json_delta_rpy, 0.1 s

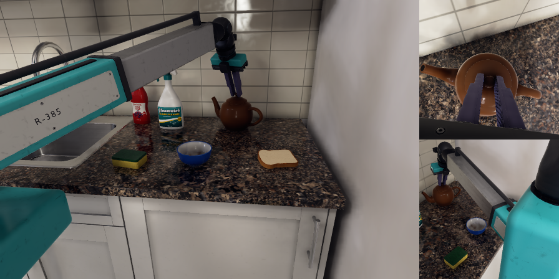R 477 865 152, 19 38 -91, 89 -45 0, 19. Camera 515 -215 412, -13 91 -40, 99 13 -2

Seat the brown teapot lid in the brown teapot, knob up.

{"arm": {"position": {"x": 0.4, "y": -0.8, "z": -0.6}, "grip": 0.34}}
